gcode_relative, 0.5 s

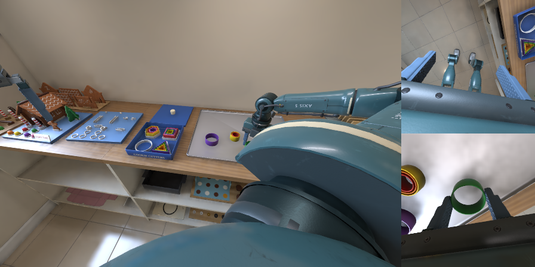R 220 -530 52, -1 0 -100, -99 -14 1, 58. L 511 57 323, 0 0 -100, 0 -100 0, 110. Base. Head -46 40. Camera 88 -61 482, 53 -55 -64, -72 -70 0

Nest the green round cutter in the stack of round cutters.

T1 G91 G1 X77.4 Y-24.3 Z18.6 A0.0 B0.0 C-0.5 S53.2
